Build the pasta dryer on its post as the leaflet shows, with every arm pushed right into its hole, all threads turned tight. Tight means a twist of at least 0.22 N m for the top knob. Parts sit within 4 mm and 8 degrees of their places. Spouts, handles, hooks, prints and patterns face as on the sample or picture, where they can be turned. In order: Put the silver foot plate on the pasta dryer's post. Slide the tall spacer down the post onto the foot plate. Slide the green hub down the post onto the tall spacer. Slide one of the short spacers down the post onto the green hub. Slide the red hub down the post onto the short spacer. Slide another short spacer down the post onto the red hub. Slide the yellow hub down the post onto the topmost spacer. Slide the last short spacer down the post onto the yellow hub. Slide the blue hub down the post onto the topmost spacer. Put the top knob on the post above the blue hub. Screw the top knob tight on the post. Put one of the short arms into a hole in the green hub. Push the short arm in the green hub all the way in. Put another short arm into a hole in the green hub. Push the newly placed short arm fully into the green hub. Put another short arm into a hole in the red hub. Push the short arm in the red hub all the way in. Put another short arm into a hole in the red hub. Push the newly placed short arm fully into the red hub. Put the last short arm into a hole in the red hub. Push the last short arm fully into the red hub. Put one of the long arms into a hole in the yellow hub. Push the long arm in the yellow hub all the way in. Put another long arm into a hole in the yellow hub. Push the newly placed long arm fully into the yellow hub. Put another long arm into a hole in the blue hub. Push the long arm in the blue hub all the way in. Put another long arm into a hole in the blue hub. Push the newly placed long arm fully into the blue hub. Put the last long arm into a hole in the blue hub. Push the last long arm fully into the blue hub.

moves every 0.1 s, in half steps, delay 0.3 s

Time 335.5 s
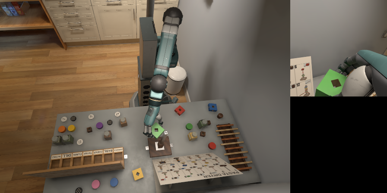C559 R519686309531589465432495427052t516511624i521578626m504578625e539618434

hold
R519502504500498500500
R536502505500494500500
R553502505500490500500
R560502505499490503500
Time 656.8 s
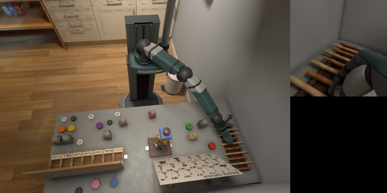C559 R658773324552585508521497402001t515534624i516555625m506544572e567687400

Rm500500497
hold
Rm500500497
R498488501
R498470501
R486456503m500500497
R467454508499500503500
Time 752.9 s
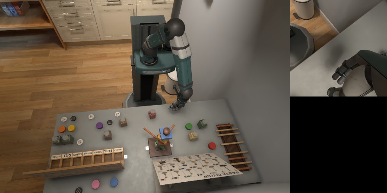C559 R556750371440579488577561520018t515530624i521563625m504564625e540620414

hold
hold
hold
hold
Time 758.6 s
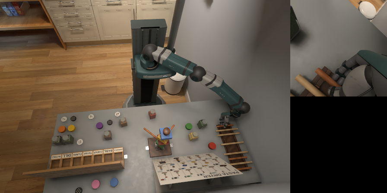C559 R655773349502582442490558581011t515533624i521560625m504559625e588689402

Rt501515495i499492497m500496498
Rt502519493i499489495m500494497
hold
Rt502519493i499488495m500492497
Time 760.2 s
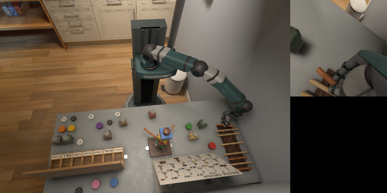C559 R650761346493581442504559581006t515536624i521557625m503557626e585673400

R464466478497538499500
R464468478497538499500
R465468475499538498500t501518494
R463468476499538498500
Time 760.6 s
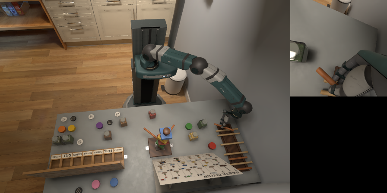C559 R641753341476580445530560574006t515536624i521557625m503557626e581665398

R463466476499538498500
R463466476497538497500
R465468475499538496500
R465468475499538498500
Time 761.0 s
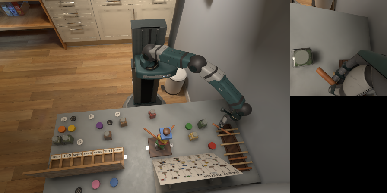C559 R633747336463580452549560563006t515536624i521557625m503557625e576659396

R464470478499538498500
R463470476499538496500
R464472478499538496500
R464472478499538496500
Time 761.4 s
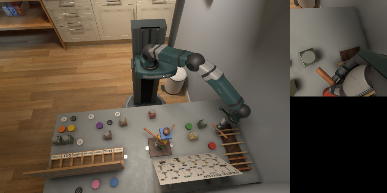C559 R625740332453580463565560546006t515536625i521557625m503557625e572654394

R462476478499538498500t500519493
R462478478499538498500
R462482480499538496500
R463484482499538496500
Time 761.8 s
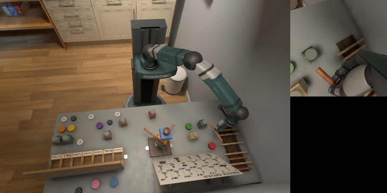C559 R617734328447581476577559526006t515536625i521557625m503557625e567649392

R462486485499538496500
R459490484499538496500
R459492484499538496500
R460494485499538498500
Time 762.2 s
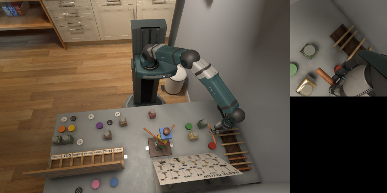C559 R609731324444582490582557504006t514536624i521557625m503557626e562645391

R461496487499538496500
R459498488499538496500
R458500491499538496500
R458502491500538496500
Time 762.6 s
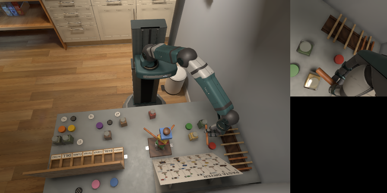C559 R601729321445584505582555481006t514536624i521557625m503557626e557642390

R460502490500538496500
R459500488499538496500
R460500490499536496500
R458502491499538496500
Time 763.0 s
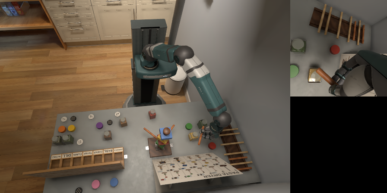C559 R593729320451585519575552459006t514536624i521557625m503557626e552638389

R458502491499538496500
R458502491500538496500
R458502491500538496500
R457500489499538496500
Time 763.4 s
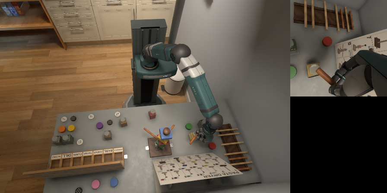C559 R585729318461587531563550440006t514536624i521557625m503557626e547635389

R458502491498538494500
R456502491498538494500
R458502492499536496500
R458500492500536496500
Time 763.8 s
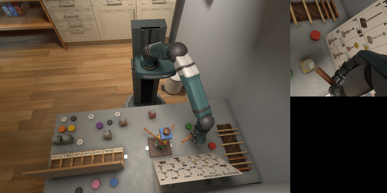C559 R577730316473588540545548425006t514536624i521557625m503557626e542633389

R463502493499534496500
R466502494499530496500
R473500496499522496500
R479500495499518498500
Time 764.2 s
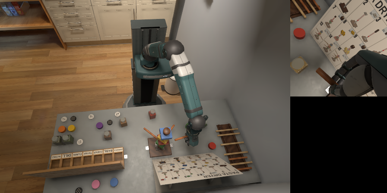C559 R569730315488589544526546415006t514536624i521557625m503557626e537630390

R488500496
R493500498500504500500
R498500501i500489496m501492496
hold
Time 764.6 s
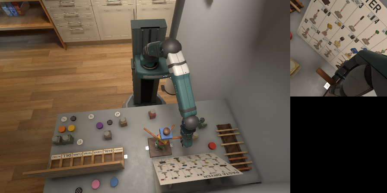C559 R564730314498589545512545411006t514536624i521557625m503557626e534629390

R500500500
R493500498503496501500
R487500499505494502500
R482500498503496503500
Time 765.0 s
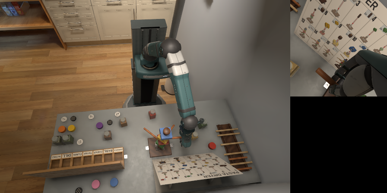C559 R563730314499589545510545411006t515536624i521557625m504557626e534629390

R482500498
R489500500498500501500
hold
hold
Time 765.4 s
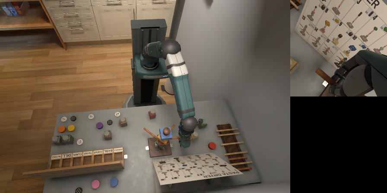C559 R561731314497588547512547412006t515536624i522557625m504557626e533629389

R493500498
R491498499498500501500
R491498499
hold
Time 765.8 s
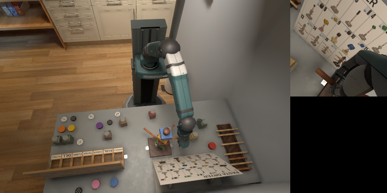C559 R560731314497589546512546412006t515536624i522557625m504557626e532629390

R494500500500500500500
hold
R496500500t500514495i499492497m501494497
R498500501t500505499i500497499m500498499
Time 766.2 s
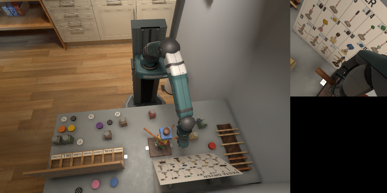C559 R559730313497589545512545412006t515536624i522557625m504557626e532629390

R500500500500498500500t500499500i500501500m500501500
Rt500497500i500503500m499503500
R500500500t500495500i500505500m500505500
Rt500494500i500507500m500507500
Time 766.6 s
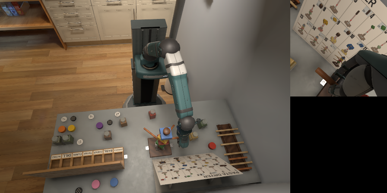C559 R559731313497589545512545412008t515535625i522558625m504558626e532629390

Rt500496500i499504500m500505500
Rt500499500m500502500
hold
R504500500
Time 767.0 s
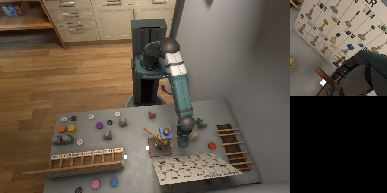C559 R559731313497589545513545412019t515529625i522564625m504564626e532629390

R520500503504500500500
R540500504511502502500
R559500503516502502500
R570500503517502504500
R571500505517500506500
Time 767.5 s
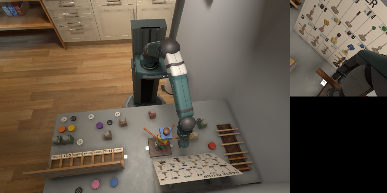C559 R561730314497589546513546412020t515529625i521564625m504564626e533629389

R561498509515500505500
R535494519510502505500
R509488529
R490488525
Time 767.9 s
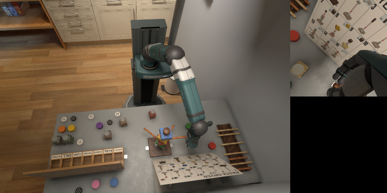C559 R574730315494583556510556418020t515529625i521564625m504564626e540636385

R483492513
R479498502
R478500498
R476500499
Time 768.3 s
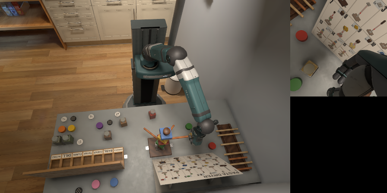C559 R577728320494580560509560421020t515529625i521564625m504564626e542636386

R473500497
R471500496
R468500495m499500499
R466500496
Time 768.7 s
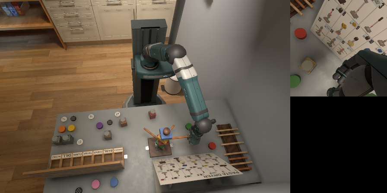C559 R574728320493580560509560421020t515529625i521564625m505564626e540634387

R466498496
R462498495m497499500
R457500495
R459502494m495497499
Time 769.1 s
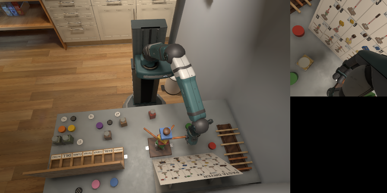C559 R571728320493580560509560421020t515529625i521564625m506565625e539634387

R459500494m494495498
R459500494m493494498
Rm493493497
R459500494m493492497
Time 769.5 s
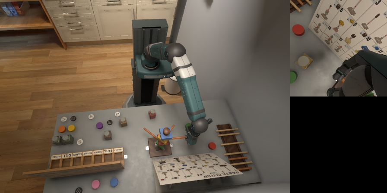C559 R570728320492580559510560420022t515529625i521564625m509568626e538633387

R466502494503504497500m493491497
R476504494
R483506494503502497500m495493498
R490506495
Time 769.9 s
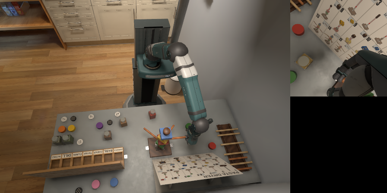C559 R570728320491580559510560420021t515529625i521564625m507567626e537632387

R492504497m496498499
R495502498501504497500m497501500
R500502500
R505502502m496503501
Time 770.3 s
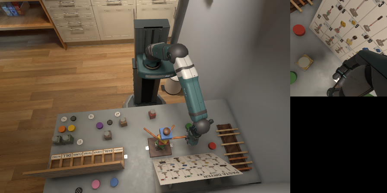C559 R572729319490580559511560421018t515529625i521564625m504559624e538634386

R509498501m497504501
R512488498m498505502
R516472492m499505502
R515458488m500504501
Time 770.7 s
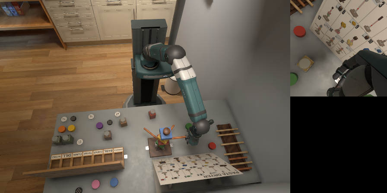C559 R572729319491580559511560421018t515529625i521564625m502559623e540635386

R509456486m503501500
R504464488
R501480491m503499500
Rm502499500
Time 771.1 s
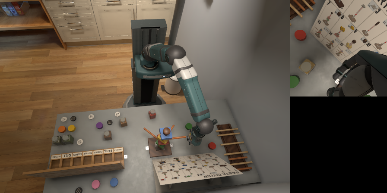C559 R575724317492580560510560421020t515529625i521564625m500565625e541635386

R499498498
R497498499
R499498498
R511494489495500498500
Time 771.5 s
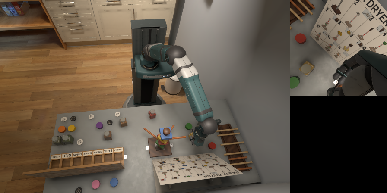C559 R576719316492580560510560421020t515529625i521564625m503565625e541636386

R526486479487500494500
R543476466479498491500
R554468458474498489500
R562464448471498486500
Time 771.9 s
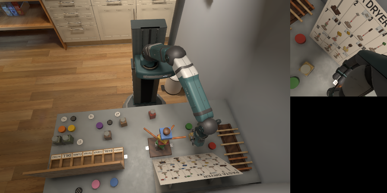C559 R577719315492581559511559420020t515529625i521564625m504564625e541636386

R566462444468498484500
R568462444468498482500
R571462445467498481500
R571464445467498481500
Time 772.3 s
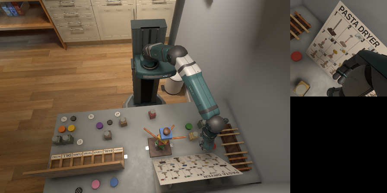C559 R587713306498590544516544412020t515529625i521564625m504564625e543636387

R568464444467500481500
R563466448469500482500
R556472455475500484500
R542478465480500486500
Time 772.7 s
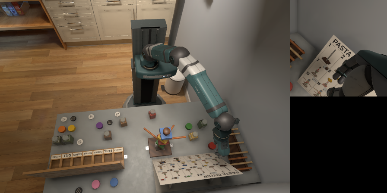C559 R602706293509597523521521404020t515529625i521564625m504564625e547638387

R531486475486500491500
R517492487492500495500
R507496495
hold
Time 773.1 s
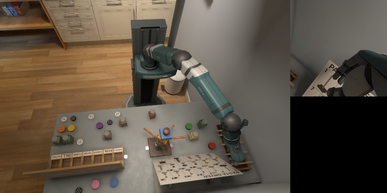C559 R613700283520598506523501403020t515529625i521564625m504564625e550642385

hold
Rt500499500i500502501
Rt499490501i499512502m500492494
Rt499476502i497527502m501482477
Rt500466500i495535499m502480461
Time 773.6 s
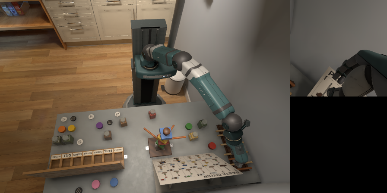C559 R616698281523597502523497403020t515529625i521564625m504564625e551643385

Rt500468497i495529496m502489459
Rt501480496i497516496m501499474
Rm501500488
Rm500500496
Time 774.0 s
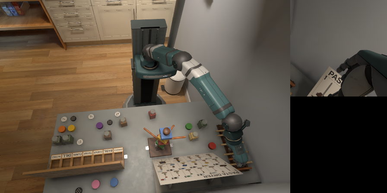C559 R616699281523597502523497403052t515502627i517595627m505544594e551643385

Rm500499498
B496500500
B484500501
B471500502
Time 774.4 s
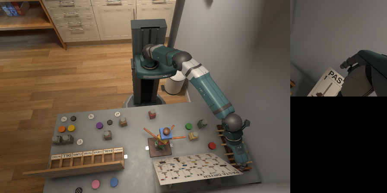C559 R616699281523597502523497403071t515488623i515605624m506544575e551643385

B466500503
B475500502
B490500500
R501506491500500500500 B500500495
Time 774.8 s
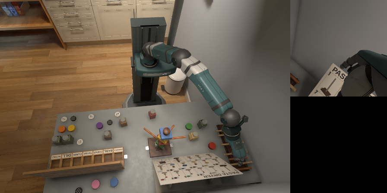C559 R616699289522597502523497403071t515488623i515606624m506544575e550643390

B502500488
B500500479
R497496503 B500500472
R497500497 B500500465
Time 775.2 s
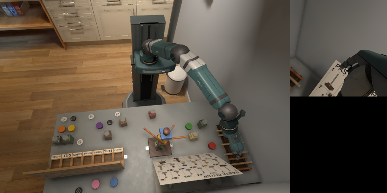C559 R614699293523597502523497403071t515488623i515606624m506544575e550643397

B500500459
B500500453
R499498503 B500500447
B500500441
